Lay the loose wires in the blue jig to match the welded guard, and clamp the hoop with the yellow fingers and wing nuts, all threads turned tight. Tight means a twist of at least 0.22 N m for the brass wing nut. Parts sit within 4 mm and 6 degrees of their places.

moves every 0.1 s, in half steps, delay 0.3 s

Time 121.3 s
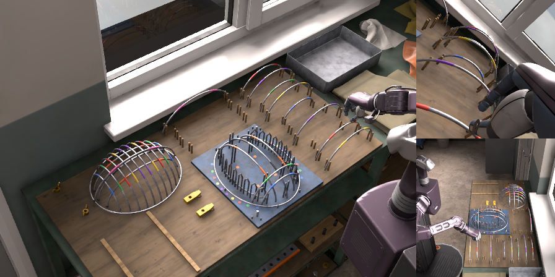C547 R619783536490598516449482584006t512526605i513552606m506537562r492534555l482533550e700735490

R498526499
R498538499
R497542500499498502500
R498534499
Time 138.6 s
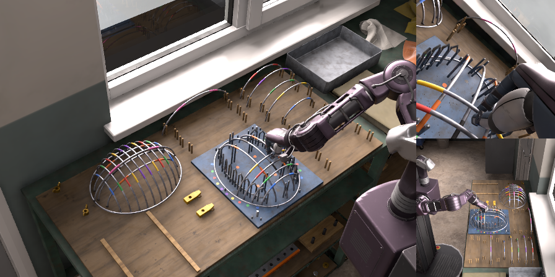C547 R556788500494600508441490580000t513534605i513547606m506537556r492535549l482534545e629718502

R500500497t500506499i501493498
Rt500502499i500498499
Rt500499500i500501500
Rt500497500i499504500
Rt500495500i499505500
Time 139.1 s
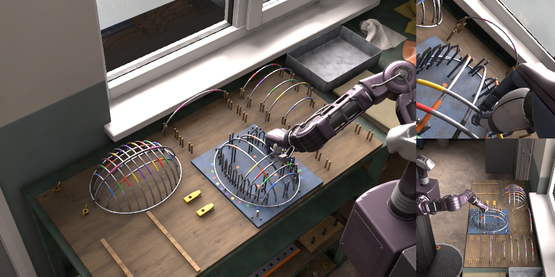C547 R556789500494600508441490580000t513534605i513547606m506537556r492535549l482534545e629718502

R498494499t500492499i499507499m500500502r500499502l500500501
R500472500t500495499i500504499r500499504e508478491
R505450507502500501500i500501499l501498503e521466487
R530446535i500499500m500500502r500500504l501498503e555470496
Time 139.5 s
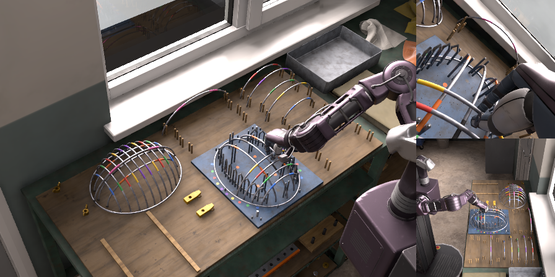C547 R556789500494600508441490580001t513530605i513551606m506537556r492535549l482534545e630718502

R562456567504502501500r500500502l500499503
R585474591504504501500r500500502
R593490598503506503500m499500502l500500501e615516512
R595498602503506503500l501500501e613522505
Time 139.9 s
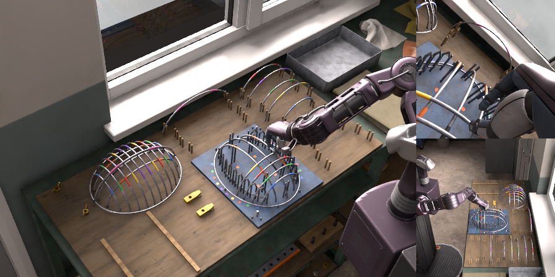C547 R560780505494599509441489580006t513526604i513553605m506537558r492534554l482533548e640713501

R595498602505504504500m500500502e606524497
R593496600506504502500m500500502l500500501
R593496600504506501500
R590500598503506503500e582546492
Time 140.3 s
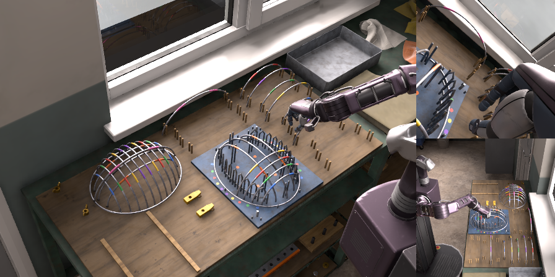C547 R578778525492599511444486582006t513526604i513553605m505537560r492534555l482533550e662717503

R583504592503504503500
R566514570504504501500
R541522544
R517518520
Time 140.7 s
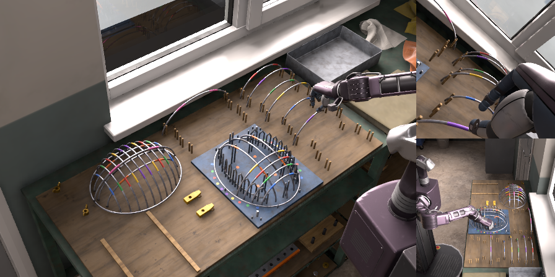C547 R597778545490599514447483583006t513526604i513553605m505537562r492534556l482533550e679725501

hold
hold
R500498497
hold
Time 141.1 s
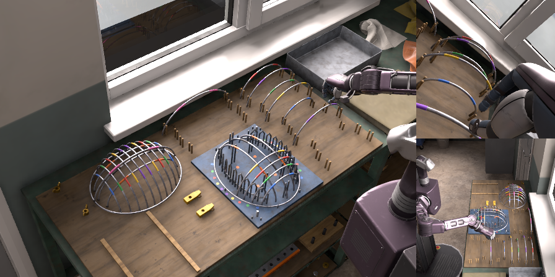C547 R605781554490598515448482584006t513526604i513552605m505537562r492534556l482533550e682728501

R500508497
R497524497
R497538497500500503500
R497542497
R498532496
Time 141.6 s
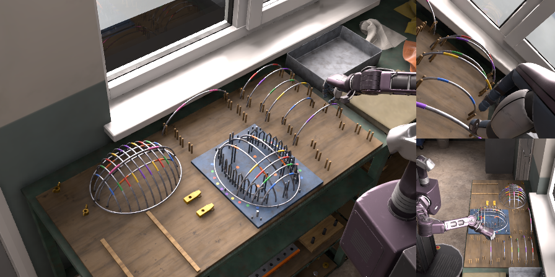C547 R605782554490598515448482584006t513526604i513552605m505537562r492534556l482533550e682729501

R498516496
hold
hold
hold
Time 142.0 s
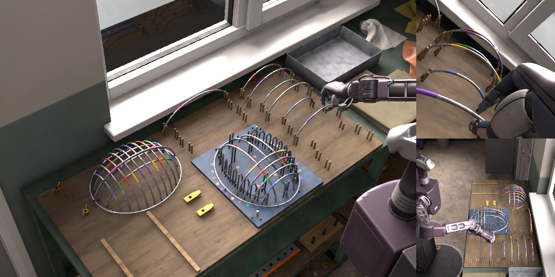C547 R605790554489598515449481584006t513526604i513552605m505537562r492534556l482533550e682733502

Rt500504500i501495500
hold
Rt500504500i501495500
Rt499504500i500495500
Rt499504500i500495500
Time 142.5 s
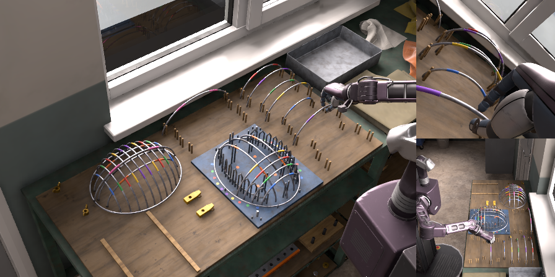C547 R605790554489598516449481584002t513529604i514549606m505537562r492534556l482533550e682733502

Rt499504500
Rt501503499i501495498l500500499
Rt501505498i501493497m500500498r500500498l501500498
Rm500500497
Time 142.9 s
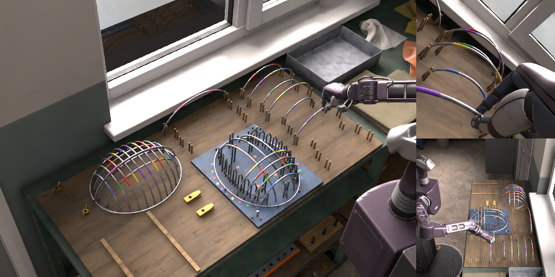C547 R605790554489598516449481584000t512531605i513546606m505537562r492534556l482533550e682733502

Rt501508498i501492498r500500497l501500498
Rm500500497l500500498
Rr500500498l500500498
R498494499
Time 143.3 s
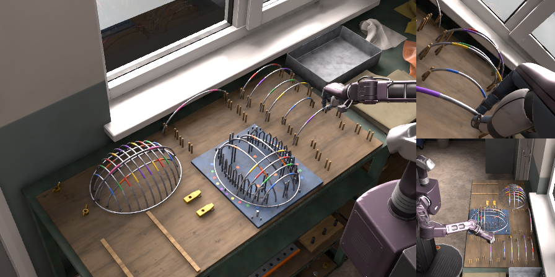C547 R605790554489598516449481584000t513531605i514545606m505537559r492534553l483533548e682733502

R498484499m500500498r500500498l500501499
R498470499
R498454496
R498448496e503472490
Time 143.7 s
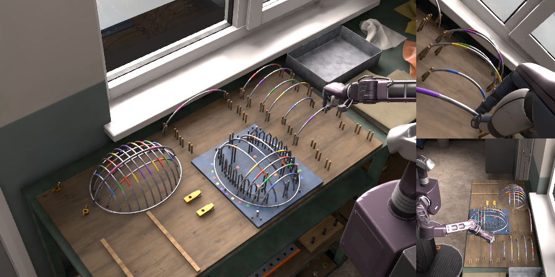C547 R605789554489598516449481584000t512531605i514544606m505537557r492534551l482533546e682732502

R498452496i501494498r500501499l500501499e500472490
R498466499
hold
hold
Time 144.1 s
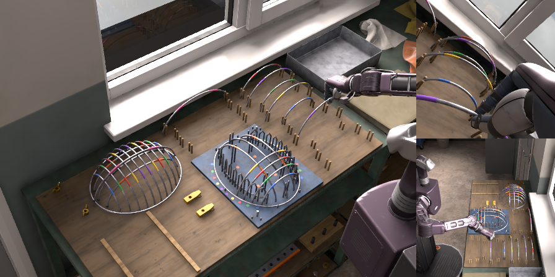C547 R605780554489598516449481584000t512531605i514544606m505537556r492534550l482534546e682728500

hold
R500476497
R498448496
R492416491
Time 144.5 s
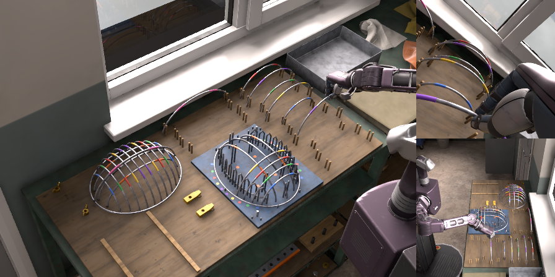C547 R605778554489598516449481584000t512531605i514543605m505537556r492535550l482535545e682727500

R480400481e489454485
R450416454498500499500e468446489
R419444425e447444495
R400474407497500497500e429450501
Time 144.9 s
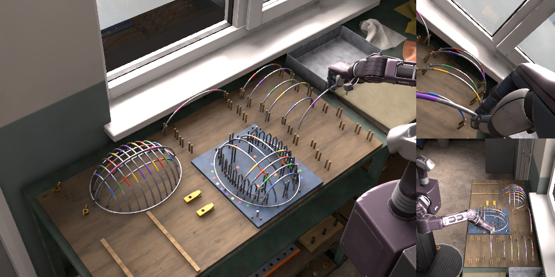C547 R603764552489598516449481584000t512531605i514543605m505537556r492535550l482535545e682721498

R394490402e418454502
R394500402497502497500e408460499
R395500401e399462494
R395498401497502497500t502509497i501496499e394464487
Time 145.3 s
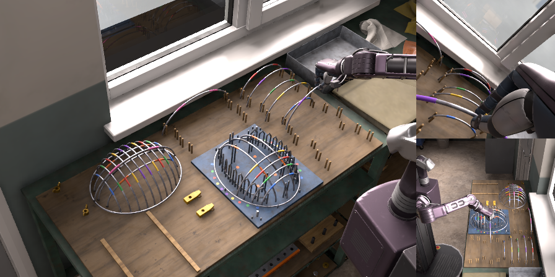C547 R586756536490599514449483584000t512531605i514543605m505537556r492535550l482535545e668710497

R395500401e389468481
R397514405e384480477
R406534412498500499500e390494479
R434566438i500493498e413516493
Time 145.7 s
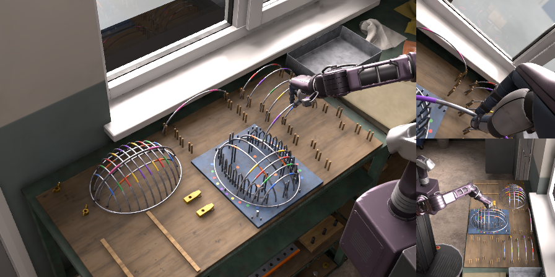C547 R565757517492599513450485585000t513531605i514545606m505537556r492535550l482535545e647703495

R464592465e434532508
R487590487e459536515
R497564495
R500534497
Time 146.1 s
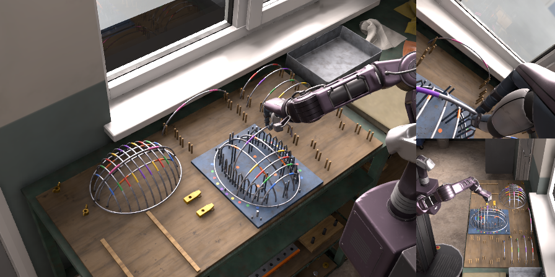C547 R551769504493599512450486585000t513532605i514545606m505537556r492535550l482535545e629705493

hold
hold
hold
R507502504503488503500
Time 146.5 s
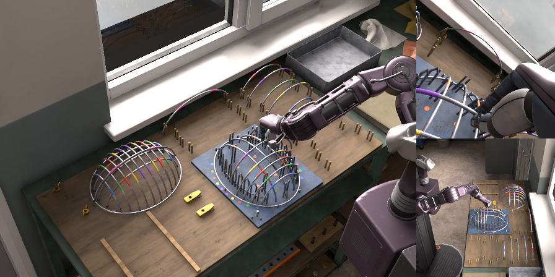C547 R550777504493599512450486585000t513532605i514545606m505537556r492535550l482535545e625709495

R513504506506478505500
R512504505506480505500
R506500499
hold
